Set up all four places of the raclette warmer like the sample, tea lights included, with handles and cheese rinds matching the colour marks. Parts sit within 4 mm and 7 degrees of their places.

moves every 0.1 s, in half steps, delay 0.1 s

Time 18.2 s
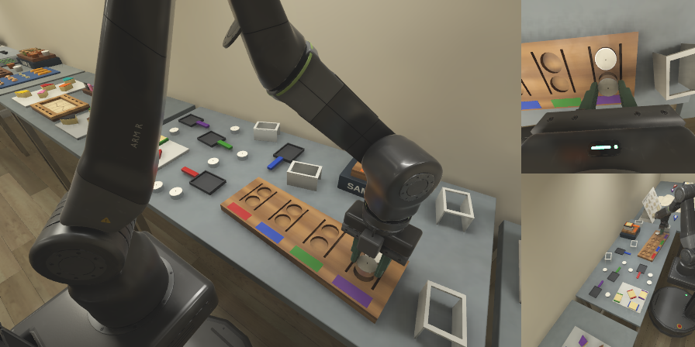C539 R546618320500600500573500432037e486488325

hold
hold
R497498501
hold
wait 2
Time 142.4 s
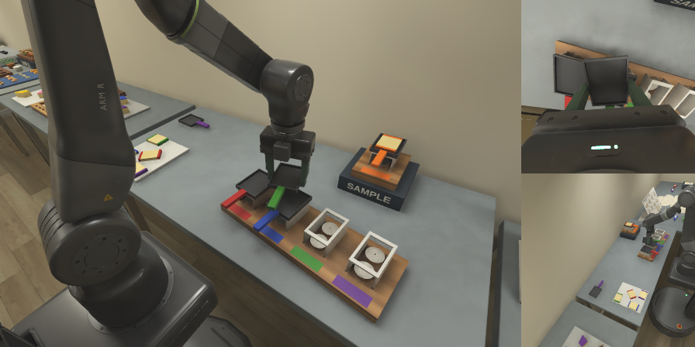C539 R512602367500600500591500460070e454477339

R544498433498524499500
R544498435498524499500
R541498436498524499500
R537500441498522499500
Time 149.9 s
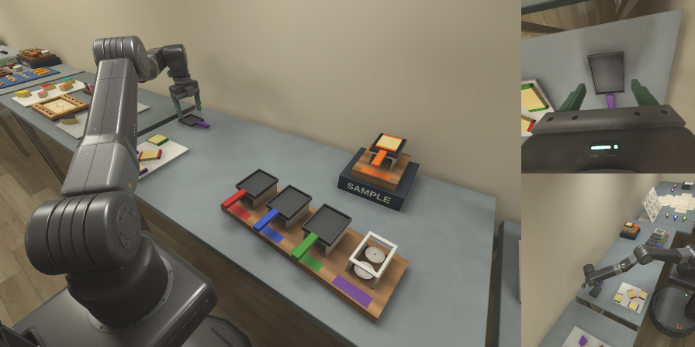C539 R418620505500600499565501576085e415540415

R501500498
hold
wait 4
R502496494
hold
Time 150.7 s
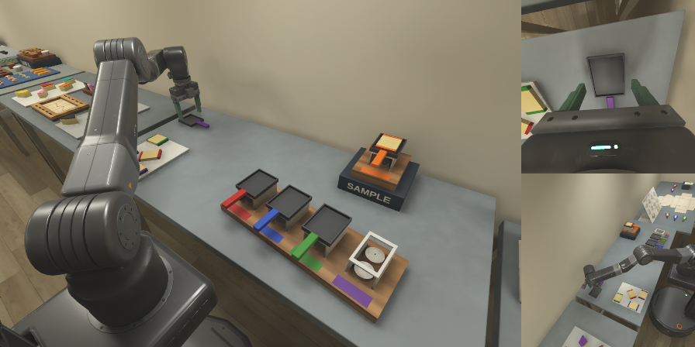C539 R418621505500600500565500576085e414540415

hold
hold
R501512498500498500500
R499524497
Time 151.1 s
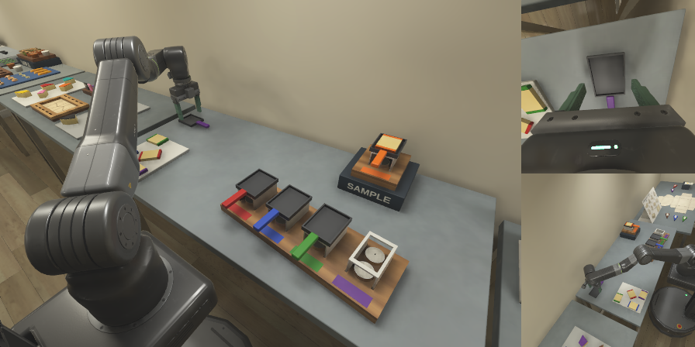C539 R418621505500600500565500576085e415540415

R499530497
R501528496502498501478
R501520496
R501508498
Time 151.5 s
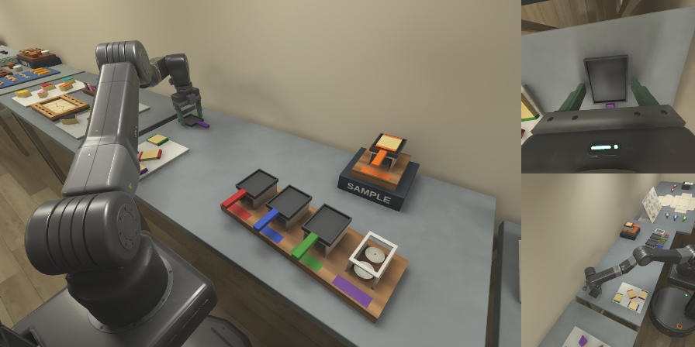C539 R418627505500600500563500577085e414542416

hold
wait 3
R501496496500500500492
hold
hold
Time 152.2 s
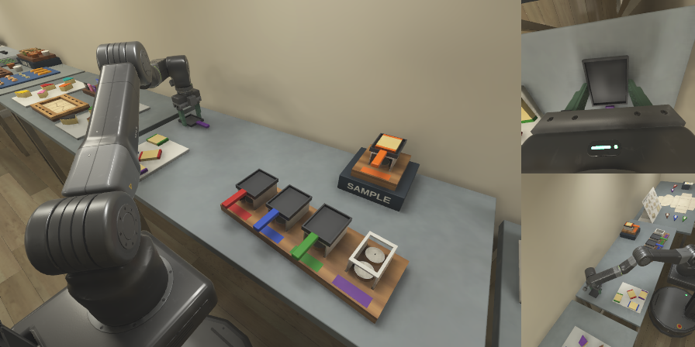C539 R418628505500600500563500577070e414543416

hold
R502488494501502498500
R506474489
R514450477500504500500
R523428464500510500500
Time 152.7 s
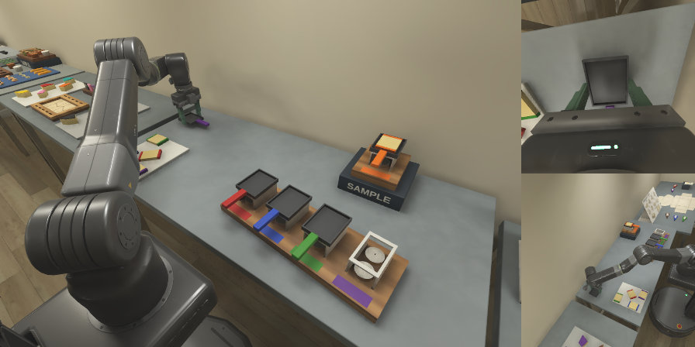C539 R420623503500600500565500576070e415537414

R534418450500514500500
R542420440500514500500
R546432433500516500500
R547446431498516499500
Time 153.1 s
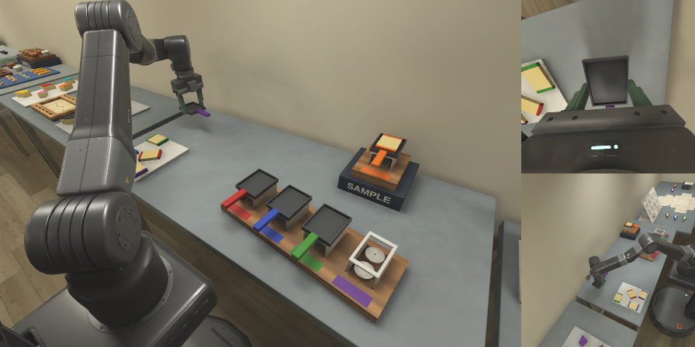C539 R428606491500600501573499568070e420517403

R546468433498516499500
R546486433500516500500
R546494433500516500500
R547494431500518500500
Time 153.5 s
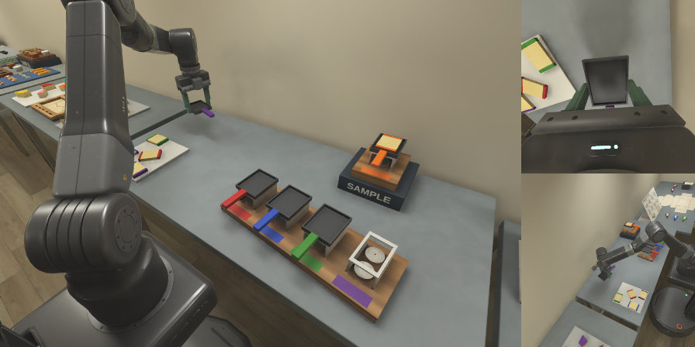C539 R439602476500600500581500559070e426504393

R546496433500518500500
R546498433498516499500
R546498433498516499500
R547496431500516500500
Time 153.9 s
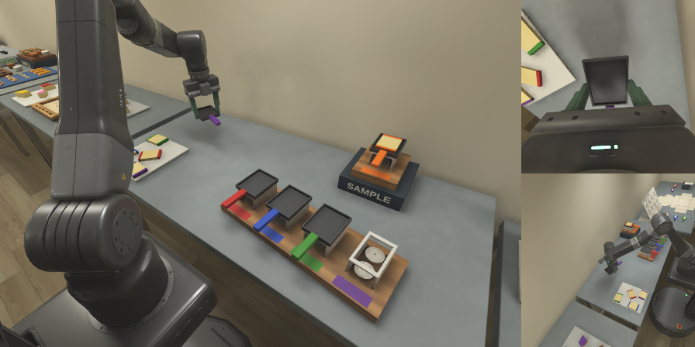C539 R449602462500600500588500547070e430496384

R547496431500516500500
R546498433500516500500
R546498433500516500500
R546498433500518500500
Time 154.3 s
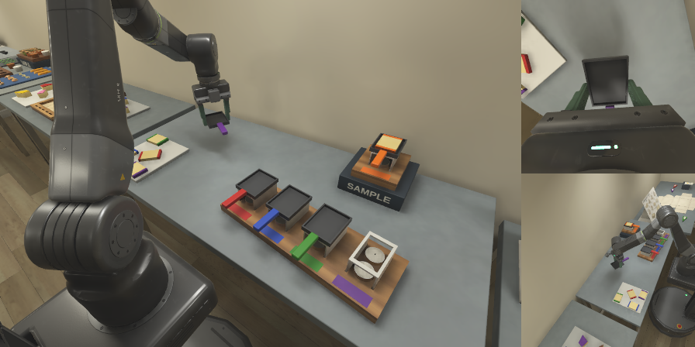C539 R459602447500600500593500536070e435490375

R546496433500518500500
R546496433498516499500
R546498433498516499500
R546498433500516500500
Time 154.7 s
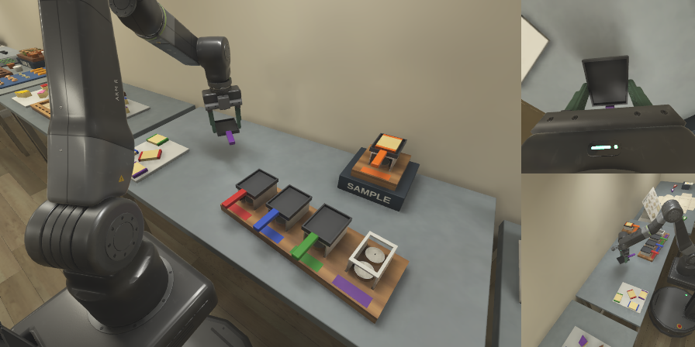C539 R470602433500600500597500523070e440485367

R547498431500516500500
R547498431498516499500
R546498433498518499500
R546498433500518500500
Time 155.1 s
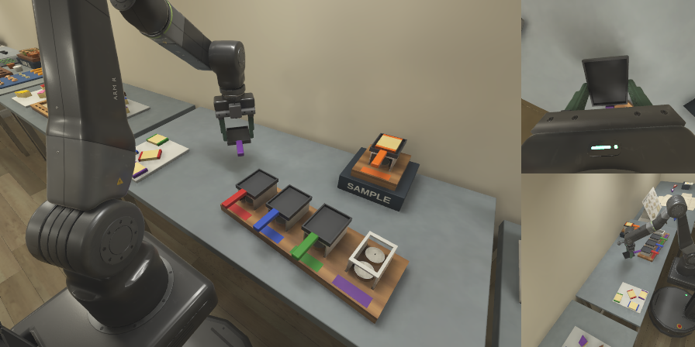C539 R480602418500600500599500510070e444482360

R544498433501516498500
R546496433501516498500
R546498433500516500500
R546498433498516499500
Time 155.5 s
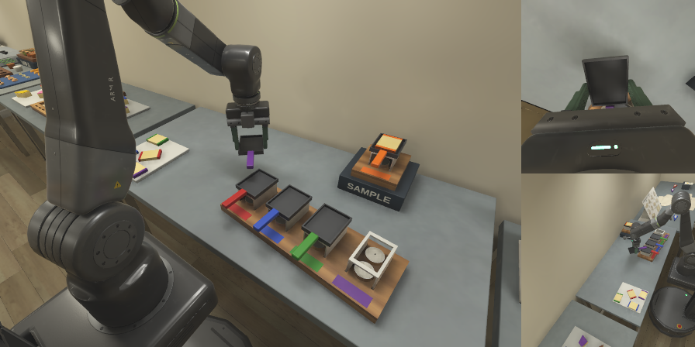C539 R491602403500600501600500497070e447479352

R544498435498516499500
R544498435500518500500
R546498433500518500500
R546498433498516499500
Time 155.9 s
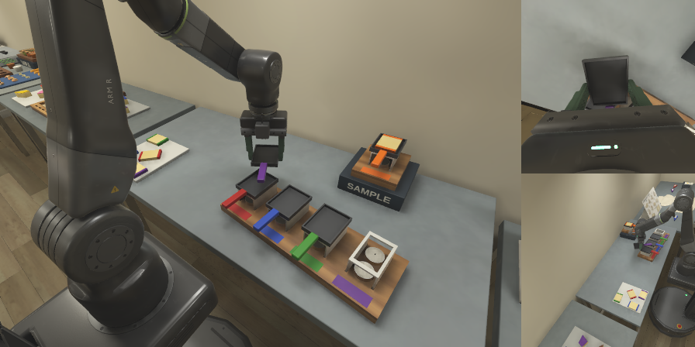C539 R501602389500600501599501484070e451478346

R545498435498516499500
R544498435500516500500
R544498433501516498500
R544498433499516497500
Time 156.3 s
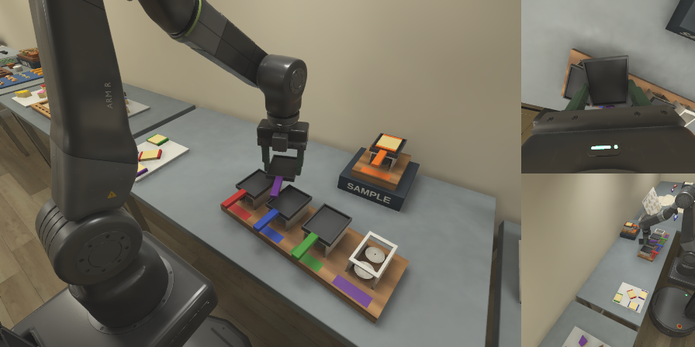C539 R511602374500600501596500472070e455478341

R545498435498518499500
R545498435500518500500
R544498435500516500500
R544498435498516499500
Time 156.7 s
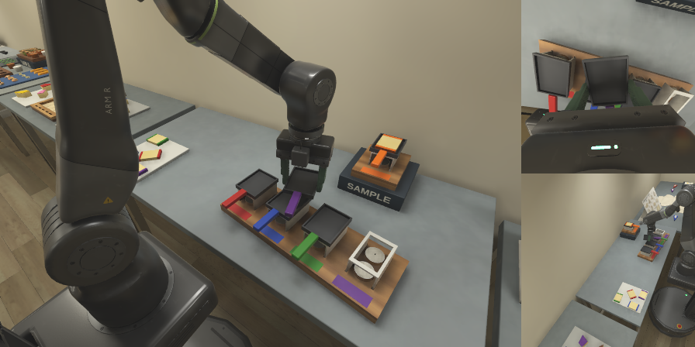C539 R522602360500600501591501460070e460478337

R545500435498516499500
R545500435500516500500
R545498435500516500500
R545496437499516497500
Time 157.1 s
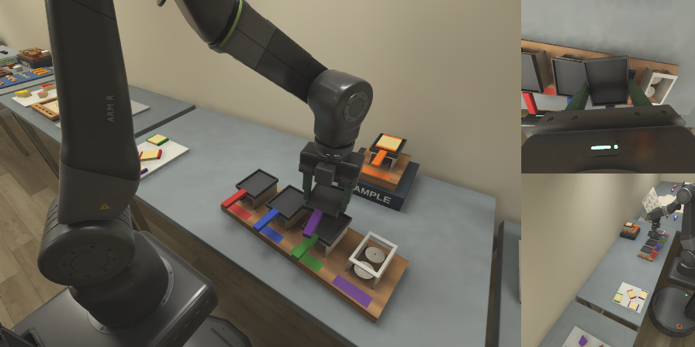C539 R532602345499600501586501448070e467479332

R543498436498518499500
R543498436500518500500
R540498438500516500500
R537500443498514499500
